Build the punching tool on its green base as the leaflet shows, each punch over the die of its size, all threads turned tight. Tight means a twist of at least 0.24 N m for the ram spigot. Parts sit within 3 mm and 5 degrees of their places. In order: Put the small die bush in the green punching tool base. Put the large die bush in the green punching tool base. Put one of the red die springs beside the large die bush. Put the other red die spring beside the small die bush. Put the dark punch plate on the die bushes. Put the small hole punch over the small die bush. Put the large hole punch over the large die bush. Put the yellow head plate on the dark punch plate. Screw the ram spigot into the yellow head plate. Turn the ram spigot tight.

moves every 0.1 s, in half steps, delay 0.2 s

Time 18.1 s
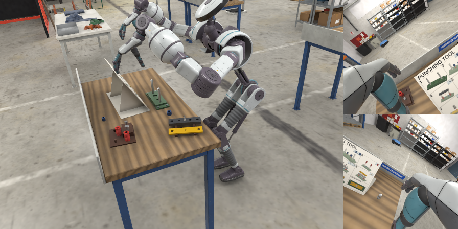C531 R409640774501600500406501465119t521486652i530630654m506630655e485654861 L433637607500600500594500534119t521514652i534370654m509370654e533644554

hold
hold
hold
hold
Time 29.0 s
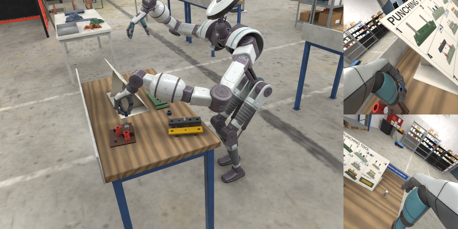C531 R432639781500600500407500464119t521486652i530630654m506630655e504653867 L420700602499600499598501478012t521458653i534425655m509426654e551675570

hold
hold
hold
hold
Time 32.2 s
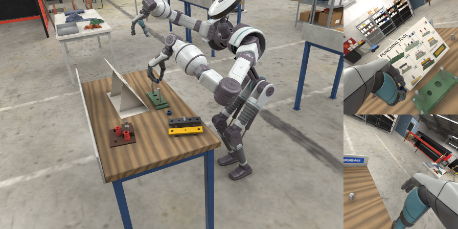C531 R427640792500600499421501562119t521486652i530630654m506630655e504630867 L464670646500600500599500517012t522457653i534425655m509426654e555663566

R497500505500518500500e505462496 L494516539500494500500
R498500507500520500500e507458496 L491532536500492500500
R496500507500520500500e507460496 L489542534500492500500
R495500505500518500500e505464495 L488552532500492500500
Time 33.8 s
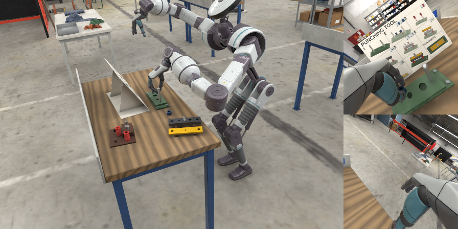C531 R426640794500600499435501576119t521486652i530630654m506630655e506617866 L460702661500600500594500534012t522457653i534425655m508426654e546678576

L501520502500498500500
L500506500
hold
hold
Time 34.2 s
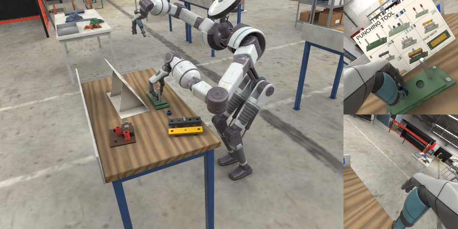C531 R426640794500600499435501576119t521486652i530630654m506630655e506617866 L460705661500600500594500535012t522457653i534425655m508426654e547681576

hold
hold
Lt501487496i499509497
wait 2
L500502500
L500506500
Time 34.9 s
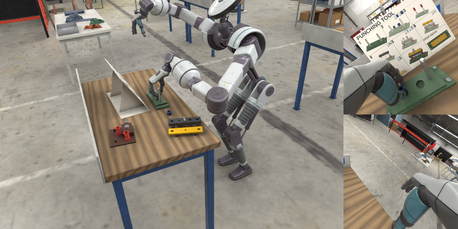C531 R426640794500600499435501576119t521486652i530630654m506630655e506617866 L460705661500600500594500535011t521457653i534425654m508426654e547681576

L501510498
L501512498
L499512498
L499512498
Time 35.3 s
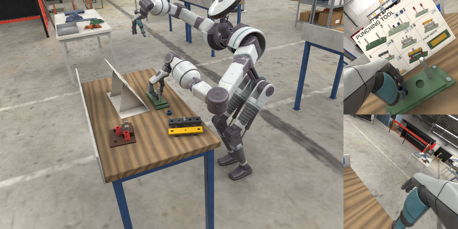C531 R426640794500600499435501576119t521486652i530630654m506630655e506617866 L460707660500600500594500535011t521457653i534425654m508426654e547682576

L500510500
L500508500
L500508500
L500510500
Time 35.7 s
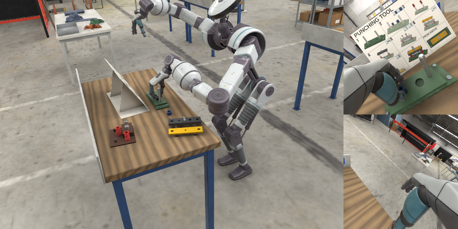C531 R426640794500600499435501576119t521486652i530630654m506630655e506617866 L460709660500600500594500535011t521457653i534425654m508426654e548683576

L499510498
L499506498
hold
hold
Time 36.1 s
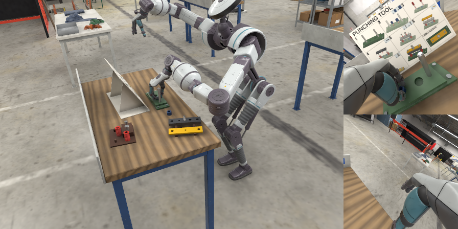C531 R426640794500600499435501576119t521486652i530630654m506630655e506617866 L460711660500600500594500535011t521458653i534425654m509426654e549684576

L500498500t502489497i498507498m500504498
Lt501495499i499503499m500502499
Lt500501500i500499500m500499500
hold
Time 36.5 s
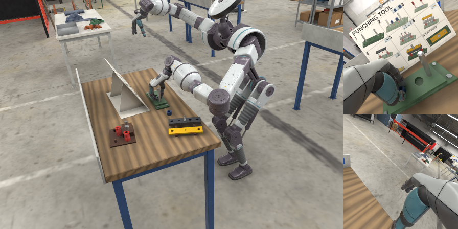C531 R426640794500600499435501576119t521486652i530630654m506630655e506617866 L460711660500600500594500535012t521458653i534425654m509426654e549684576

Li500499500m500499500
L500496500i500501500m500501500
L500480500t500500499i500499500m500499500
L500458500t500504500i500496500m500495500e487474497
L501430498t501510500i500491500m500490500e482460497
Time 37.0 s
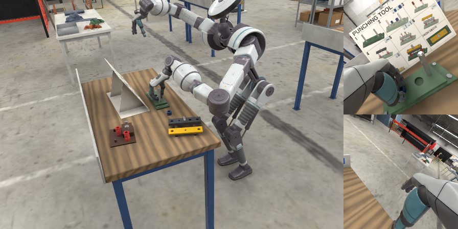C531 R426640794500600499435501576119t521486652i530630654m506630655e506617866 L460710660500600500594500535015t521460653i534424655m509425654e548684576

L504410491t501512500i500489500m500488500e484454494
L509402479t500510500e491448490
L516406467t500505500i499496500e505450482
L526422445e533456468
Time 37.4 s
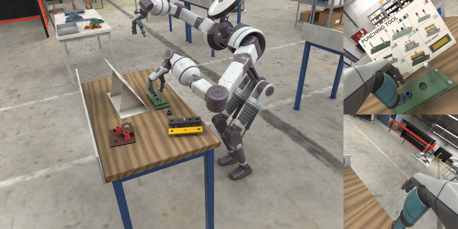C531 R426640794500600499435501576119t521486652i530630654m506630655e506617866 L461694659499600500594501535035t521469653i534414655m509414654e545674574

L534444426
L540474410
L544498405
L544520405e610496455
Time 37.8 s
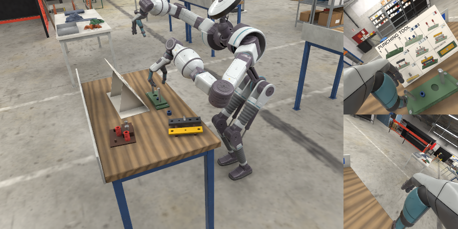C531 R426640794500600499435501576119t521486652i530630654m506630655e506617866 L467679643499600500594501535041t521473653i533412655m509412654e557667566

R500500500 L540536412e612498461
L534560426e604508471
L527580441
L518590460
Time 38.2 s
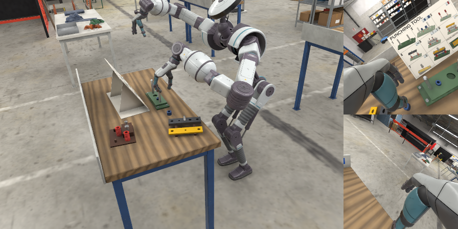C531 R426640794500600499435501576119t521486652i530630654m506630655e506618866 L475684626499600500594500535041t521473653i533412655m509412654e581668557

L511590478
L504572493
L501548498
L502524499
